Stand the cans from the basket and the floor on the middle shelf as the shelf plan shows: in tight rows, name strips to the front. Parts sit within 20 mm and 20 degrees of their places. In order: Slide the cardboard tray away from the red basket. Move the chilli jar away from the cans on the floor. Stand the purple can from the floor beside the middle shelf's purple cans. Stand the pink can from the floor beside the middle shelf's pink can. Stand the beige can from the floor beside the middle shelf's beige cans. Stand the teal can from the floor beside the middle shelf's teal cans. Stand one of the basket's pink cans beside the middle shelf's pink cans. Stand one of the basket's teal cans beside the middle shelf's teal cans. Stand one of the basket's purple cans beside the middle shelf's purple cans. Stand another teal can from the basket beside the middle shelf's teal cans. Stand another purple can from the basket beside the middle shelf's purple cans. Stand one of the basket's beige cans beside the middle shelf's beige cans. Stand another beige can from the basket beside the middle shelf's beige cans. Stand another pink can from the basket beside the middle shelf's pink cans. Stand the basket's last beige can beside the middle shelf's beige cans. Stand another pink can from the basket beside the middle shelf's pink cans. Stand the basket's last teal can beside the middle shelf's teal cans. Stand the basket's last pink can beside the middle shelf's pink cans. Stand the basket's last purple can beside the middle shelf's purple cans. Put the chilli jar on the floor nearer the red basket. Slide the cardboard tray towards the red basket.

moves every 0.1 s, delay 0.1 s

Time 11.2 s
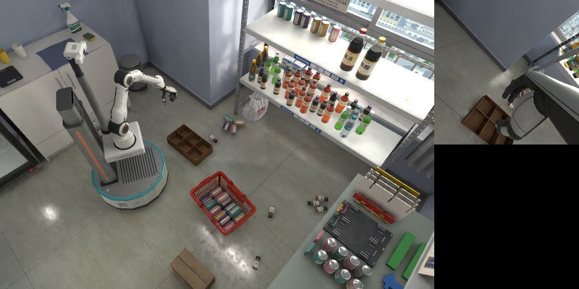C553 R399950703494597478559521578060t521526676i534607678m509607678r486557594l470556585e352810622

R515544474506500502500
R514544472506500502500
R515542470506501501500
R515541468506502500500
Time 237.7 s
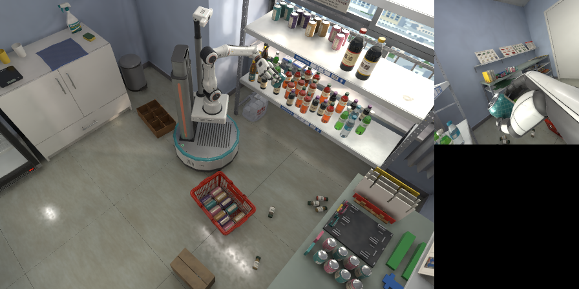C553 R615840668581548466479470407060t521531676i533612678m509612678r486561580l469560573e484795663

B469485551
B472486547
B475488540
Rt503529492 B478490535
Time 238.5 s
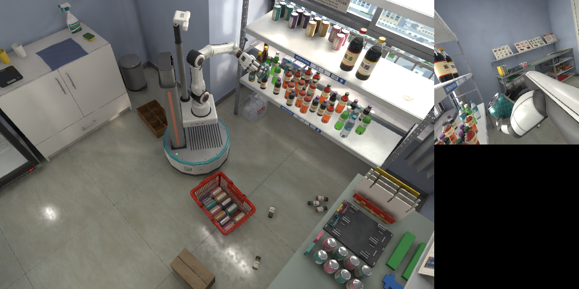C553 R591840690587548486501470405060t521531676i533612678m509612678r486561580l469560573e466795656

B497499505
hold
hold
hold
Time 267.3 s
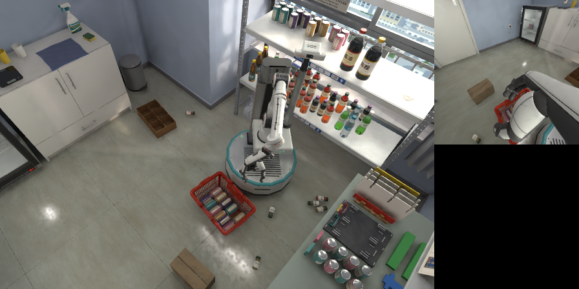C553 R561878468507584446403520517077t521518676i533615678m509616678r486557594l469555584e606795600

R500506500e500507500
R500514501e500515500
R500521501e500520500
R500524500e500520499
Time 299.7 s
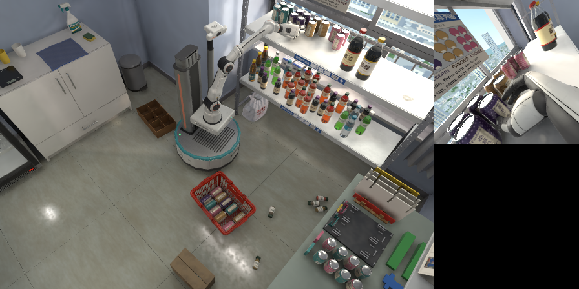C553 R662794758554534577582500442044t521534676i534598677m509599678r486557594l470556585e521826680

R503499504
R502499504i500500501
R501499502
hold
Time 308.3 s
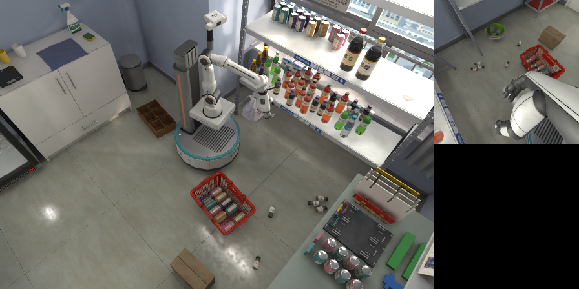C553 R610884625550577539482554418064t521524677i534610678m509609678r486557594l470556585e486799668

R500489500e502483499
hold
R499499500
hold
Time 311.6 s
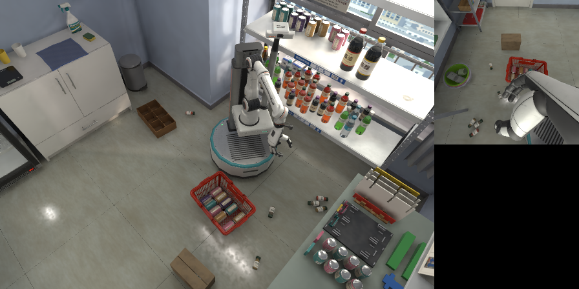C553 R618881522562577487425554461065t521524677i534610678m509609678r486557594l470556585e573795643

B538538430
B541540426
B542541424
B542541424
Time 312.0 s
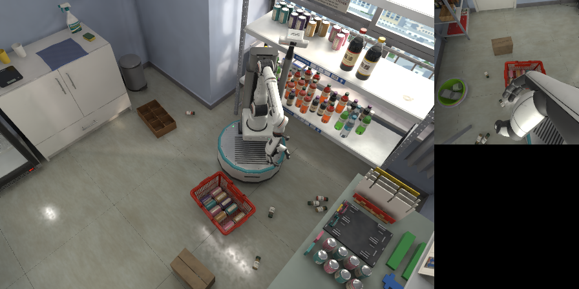C553 R608881499558577474419554478065t521524677i534610678m509609678r486557594l470556585e591795626

B541540426
B539539429
B536536435
B532532441
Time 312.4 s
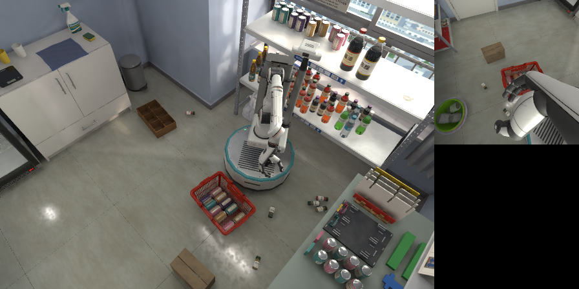C553 R593881479551577462416554497065t521524677i534610678m509609678r486557594l470556585e603795607

B526527451
B520522461
B514515474
B508508486
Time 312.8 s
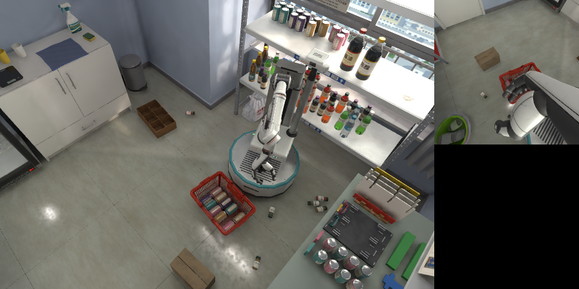C553 R581881468545577455416554508065t521524677i534610678m509609678r486557594l470556585e609795595

hold
hold
hold
hold
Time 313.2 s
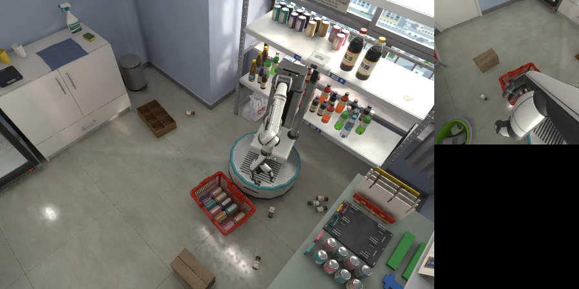C553 R579881467544577454416554510065t521524677i534610678m509609678r486557594l470556585e609795595

R496505497502501500500
R491512494503503499500
R486520491505505499500
R483525490507507499500
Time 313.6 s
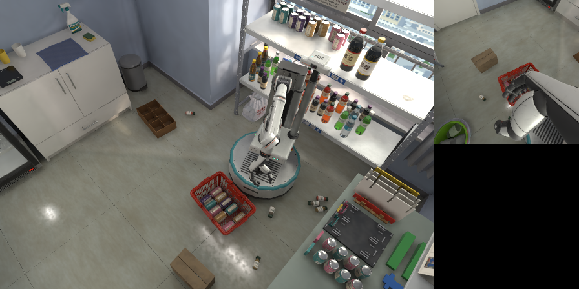C553 R577885465544578456417554514065t521524677i534610678m509609678r486557594l470556585e607794588

R481530490508508499500
R481532492507507499500
R481534494507507499500
R480535496508508500500
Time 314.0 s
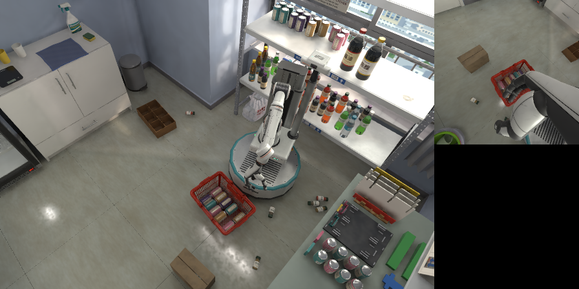C553 R568899461541582461421554529065t521524677i534610678m509609678r486557594l470556585e601796571

R480535498508508500500
R481537500508508500500
R482537501508508500500
R482538503508509500500
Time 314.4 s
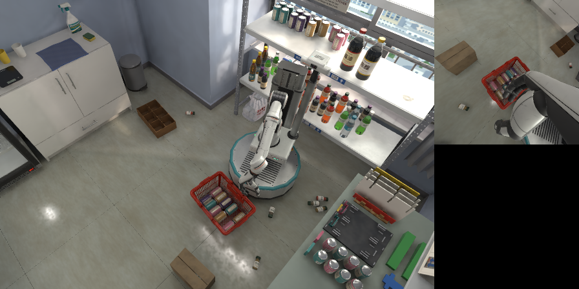C553 R560915461538587467426550545065t521524677i534610678m509609678r486557594l470556585e595800556

R482539505508508501500
R482539507508507501500
R483540508509508501500
R484541510509508501500
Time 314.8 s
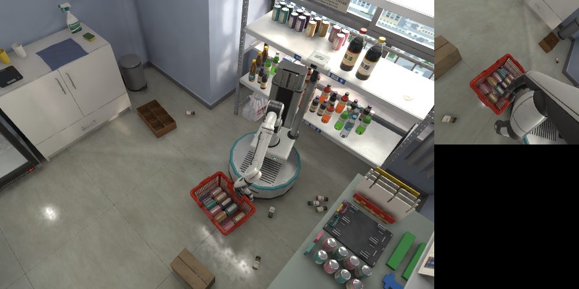C553 R551933463534590474432543560065t521524677i534610678m509609678r486557594l470556585e588808543

R484542511508507501500
R484542513508507501500
R486541514508507502500
R487541514508507502500
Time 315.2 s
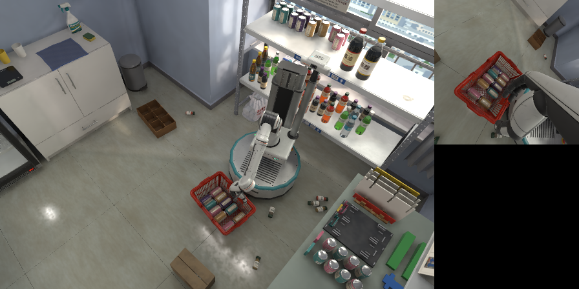C553 R544952469532593483439533572065t521524677i534610678m509609678r486557594l470556585e581818531

R487543516508507502500
R488543516508507502500
R490542517508506502500
R491542517507506502500
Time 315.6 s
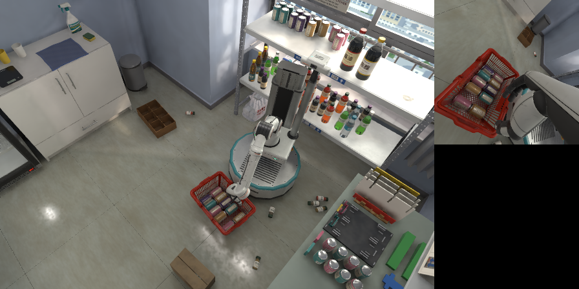C553 R539972476528596492447522582065t521524677i534610678m509609678r486557594l470556585e574831521

R492542518507505502500
R493543518507505502500
R494542516506505502500
R495544517505504502500
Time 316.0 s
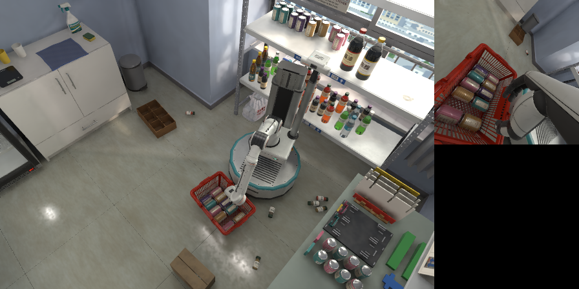C553 R535991484526597501454511588065t521524677i534610678m509609678r486557594l470556585e568847514

R496542516505503502500
R497543515505503501500
R499543512504503501500
R500543511503503502500
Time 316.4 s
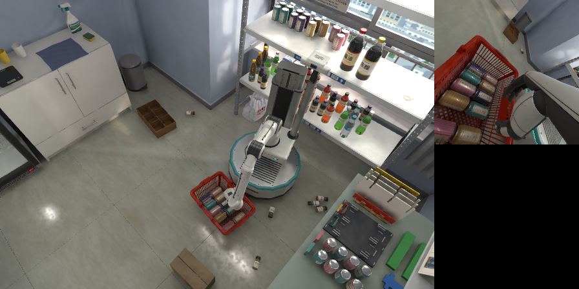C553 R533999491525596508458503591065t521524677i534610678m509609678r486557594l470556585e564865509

R501541507
R502541505500501501500
R503541502500500500500
R503538500
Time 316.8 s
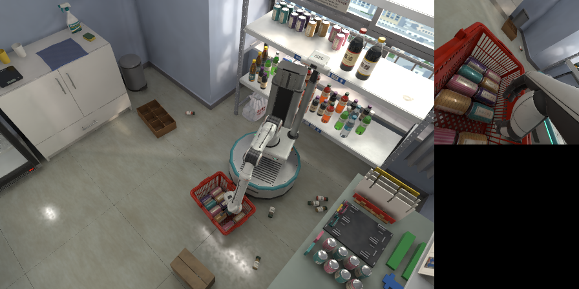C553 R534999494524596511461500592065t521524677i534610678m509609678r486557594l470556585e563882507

R503531500
R502520500
R501509500
R500502499
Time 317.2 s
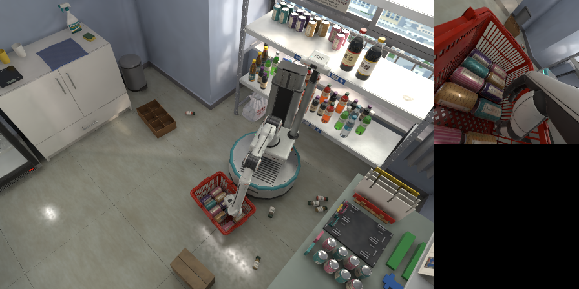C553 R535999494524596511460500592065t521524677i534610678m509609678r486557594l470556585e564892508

hold
hold
R498508503
R497518506500501500500
R497525507500502500500
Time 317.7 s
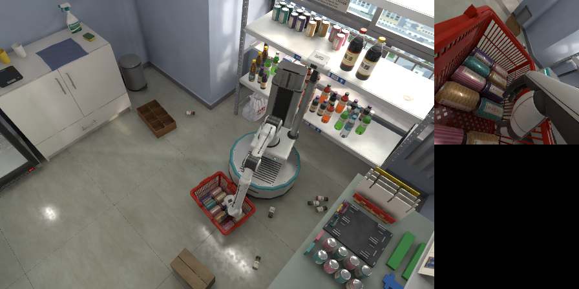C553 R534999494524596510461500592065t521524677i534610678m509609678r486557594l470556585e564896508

R497526505
R499524503
R501521501
R501519500
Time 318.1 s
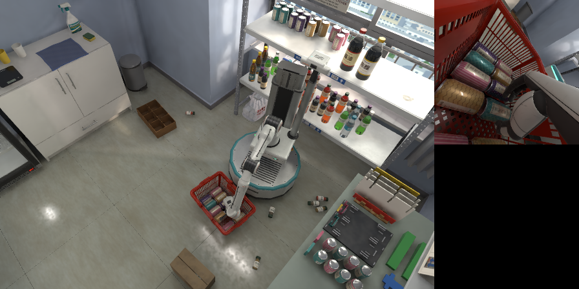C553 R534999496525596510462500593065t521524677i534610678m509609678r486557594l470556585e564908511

R501517500
R502513497
R503510495
R504509495
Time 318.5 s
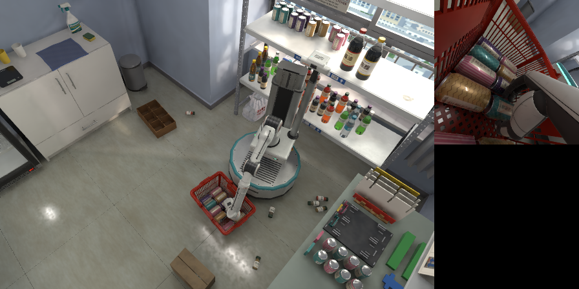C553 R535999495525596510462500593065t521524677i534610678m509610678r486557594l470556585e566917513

R504508496
R503507497
R502506497m500499500
R502507498t500501500m500498500
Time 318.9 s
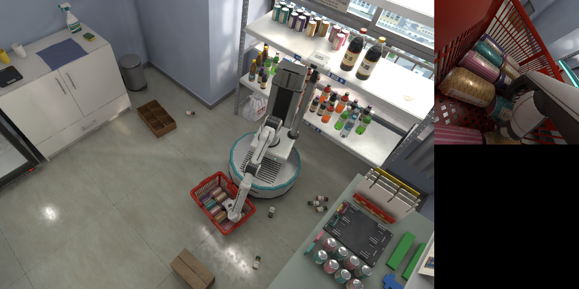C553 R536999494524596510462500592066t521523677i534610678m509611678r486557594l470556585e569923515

R501507498
R502507499m500497500
R502507499m500496499
R502506500m500495499
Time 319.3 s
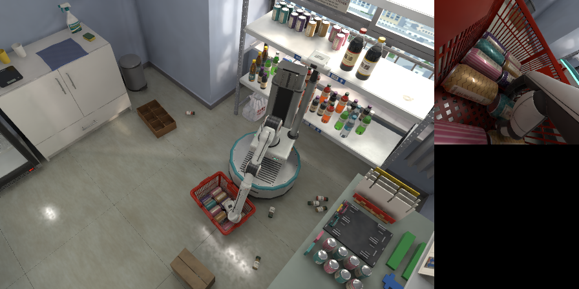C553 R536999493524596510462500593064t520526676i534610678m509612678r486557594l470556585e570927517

Rt501499500i500498500m500498499
Ri500492500m500499499
Rt502504500i500498500m500497499l500500499
Rt503516498i499493499m500491498r500501497l500500497
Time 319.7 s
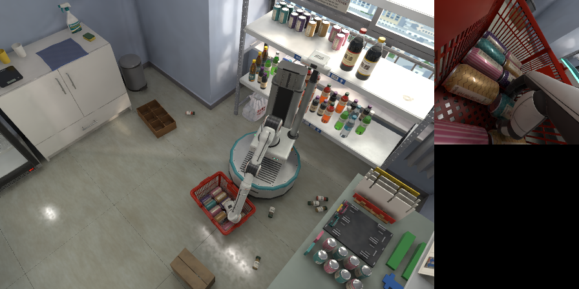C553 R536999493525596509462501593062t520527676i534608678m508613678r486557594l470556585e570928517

Rt504527495i498488498m500485497r500500496l501500496
Rt504530493i498485497m500483496r500500496l501501496
Rt504530493m500482496r500500496l501501496
Ri499485498r500500496l501501496
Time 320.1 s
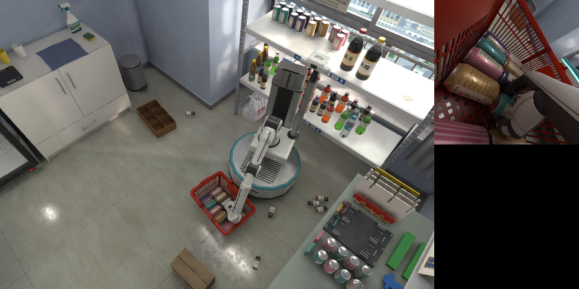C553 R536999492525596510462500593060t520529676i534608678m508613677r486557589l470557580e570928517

Rr500501496
Rr500501496l500501497
hold
R502503501r499501496l500501497
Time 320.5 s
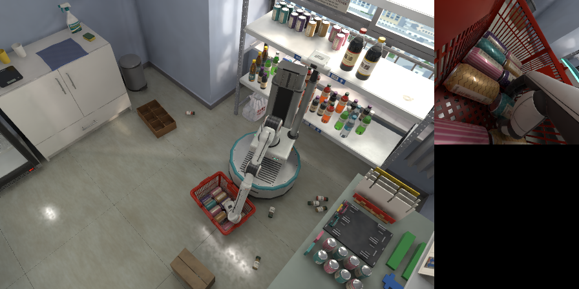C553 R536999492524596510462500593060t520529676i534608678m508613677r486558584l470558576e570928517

R502497501
R502489501r499501497l500501497
R500480500
R499473500t500530493r500502498
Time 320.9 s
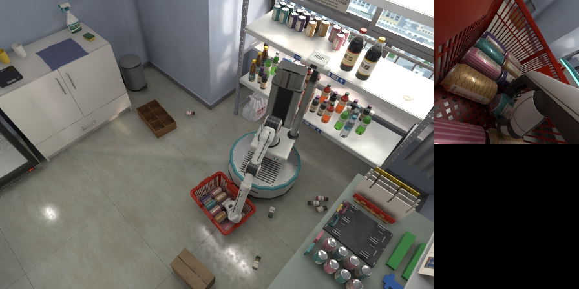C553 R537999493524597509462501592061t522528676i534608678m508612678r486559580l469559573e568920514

R498462500
R496453500
R494446499
R494444500
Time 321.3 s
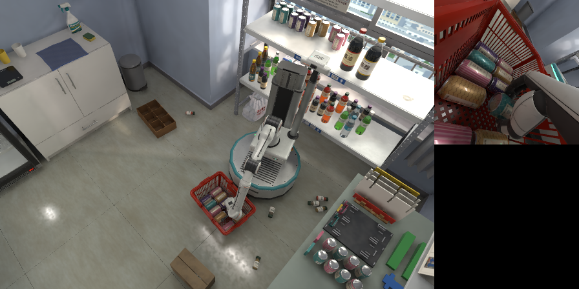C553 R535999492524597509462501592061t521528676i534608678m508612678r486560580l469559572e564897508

R494445500
R494447501
R492450503502500500500
R490453504502501501500
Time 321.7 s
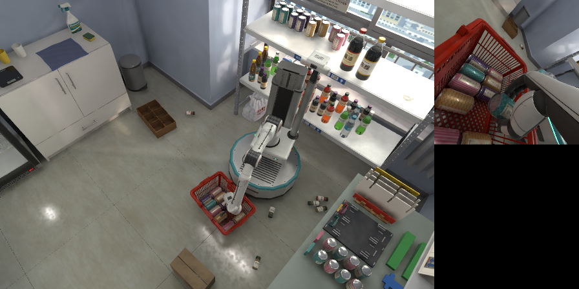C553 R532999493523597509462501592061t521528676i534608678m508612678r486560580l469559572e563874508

R487453507502501502500
R483452510502501503500
R481452513502501503500t499530493m500483496
R479453516502501503500
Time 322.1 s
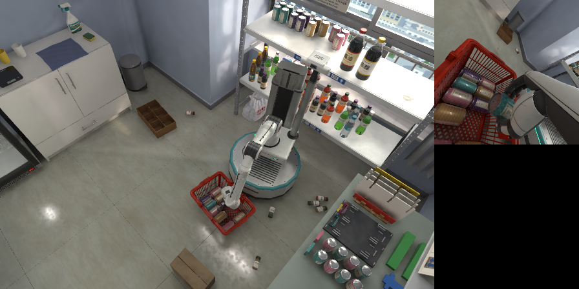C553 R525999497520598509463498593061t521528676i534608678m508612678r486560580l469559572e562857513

R478453518503501504500
R476453520503502505500
R476454522503502506500
R476456524503502506500
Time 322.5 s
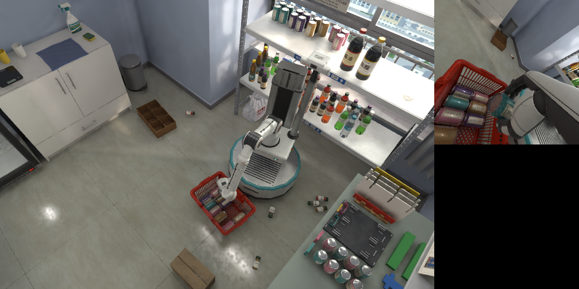C553 R515984506513599511466494594061t520528676i534608678m509612678r486560580l469559572e561841522

R478457525503502506500
R478457526503502507500
R478458528504502507500
R479459529504503507500
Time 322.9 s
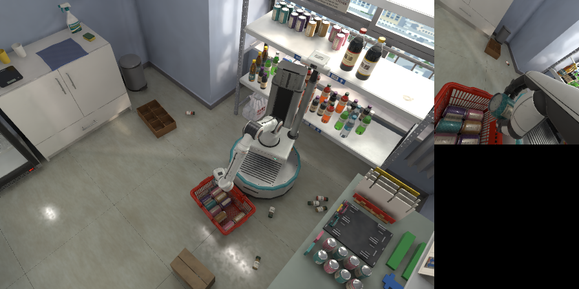C553 R505966518504599514469488594061t519528676i534608678m509612678r486560580l469559572e561828532

R480459530503503508500
R482459532504503508500
R483460532504503507500
R484460533504503508500
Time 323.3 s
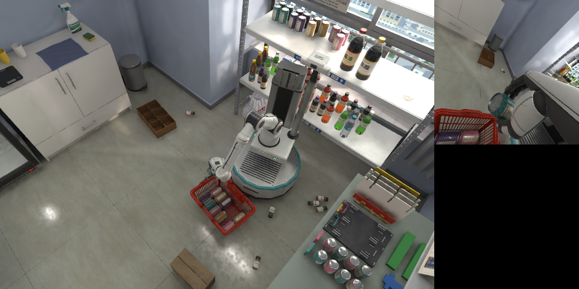C553 R496948532494598517475482595061t519528676i534608678m509612678r486560580l469559572e564818542

R486460535504503508500
R487460536504503508500
R488461536505504508500
R490461537505504509500
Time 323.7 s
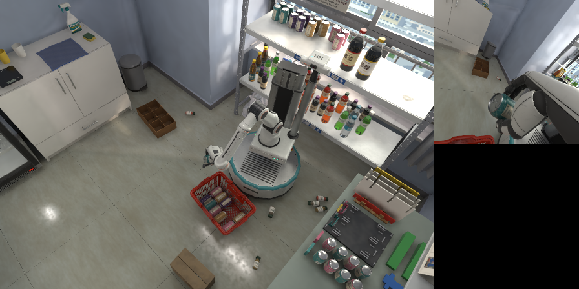C553 R490931548483596522482475595061t519528676i534608678m509612678r486560580l469559572e569809553

R493461538505504509500
R495461538505504509500
R497462538505504509500
R498462539505504509500t502531493
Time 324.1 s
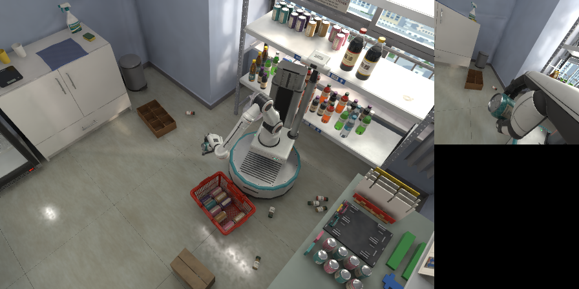C553 R487915565472592528491468594061t519528676i534607678m509612678r486560580l469559572e577802564

R501462539505504509500
R504463539505504509500
R507463540505505509500
R509465539505505509500
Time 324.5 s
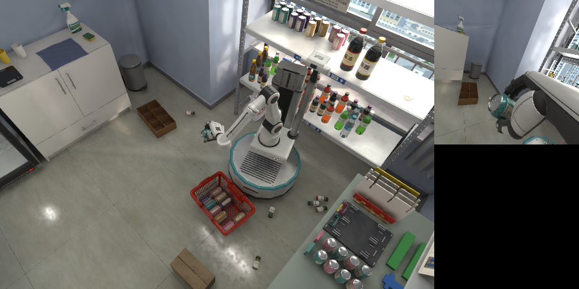C553 R488899583463586535500463593061t519528676i534607678m509612678r486560580l469559572e588797574

R511467537505505508500
R512470534505505507500
R511477526505504506500
R508485517504503504500
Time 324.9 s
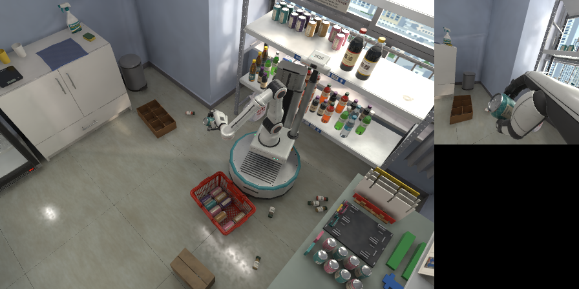C553 R493886598456580541509458590061t519528676i534607678m508612678r486560580l469559572e599795582

R504492508
R501497502501501501500
hold
Rt503531493i499487498
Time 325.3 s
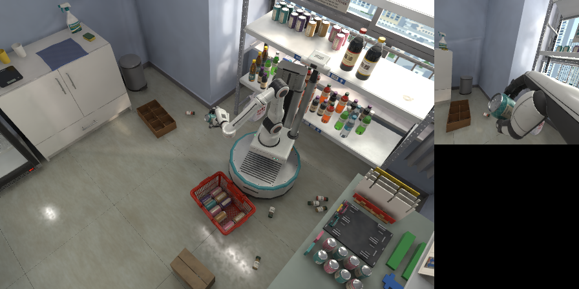C553 R494885600455578543511457590061t519528676i534607678m508612678r486560580l469559572e600795582

R500498500 B500500499
B500499495
B500499487
B500498477
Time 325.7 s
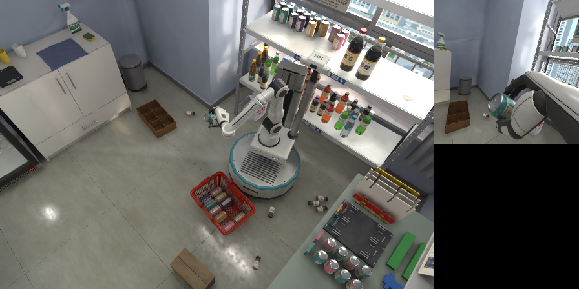C553 R494884602456578544513457589061t519528676i534607678m509612678r486560580l469559572e600795583

B500497467
B501496458
B501495451
B500494443
